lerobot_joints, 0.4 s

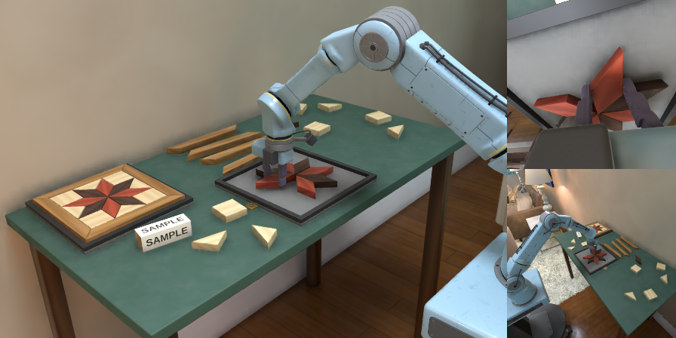R joints -12 49 -8 83 -7 57 -104, 653 73 32, 0 0 -100, 100 0 0, 40. Torso joints 462. Base. Camera -182 957 659, 65 -62 -44, -70 -71 -4
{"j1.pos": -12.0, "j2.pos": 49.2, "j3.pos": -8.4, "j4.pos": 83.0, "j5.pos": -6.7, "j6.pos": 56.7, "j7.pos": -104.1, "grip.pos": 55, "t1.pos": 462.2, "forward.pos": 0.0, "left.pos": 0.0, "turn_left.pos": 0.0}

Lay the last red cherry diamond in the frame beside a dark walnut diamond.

{"j1.pos": -11.8, "j2.pos": 49.5, "j3.pos": -8.3, "j4.pos": 83.1, "j5.pos": -6.5, "j6.pos": 56.1, "j7.pos": -104.1, "grip.pos": 44, "t1.pos": 462.2, "forward.pos": -0.1, "left.pos": 0.0, "turn_left.pos": 0.0}
